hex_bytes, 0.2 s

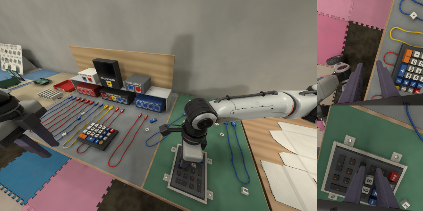R 100 438 189, 0 100 0, 15 0 99, 22. L -380 351 190, 0 100 0, -6 0 100, 29. Base. Head -8 39. Camera 477, 0 63 78, 100 0 0

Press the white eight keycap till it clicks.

7FB800774800800800D37800800800800800800C5E800800800800800
